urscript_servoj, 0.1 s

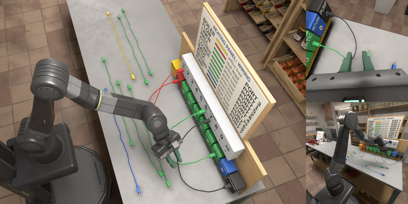R joints 19 34 83 -37 45 72, 579 -331 162, 21 -52 -83, -93 -37 0, 26. Torso joints 409. Base. Camera 377 -622 1178, 18 49 -85, 94 -35 0
servoj([0.3266, 0.5950, 1.4573, -0.6523, 0.7810, 1.2629])
rq_move(195)
set_torso([0.409])
set_base([0.000, 0.000, 0.0000])

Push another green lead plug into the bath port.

servoj([0.3428, 0.6479, 1.4996, -0.7885, 0.8345, 1.5836])
set_base([0.000, 0.000, -0.0001])
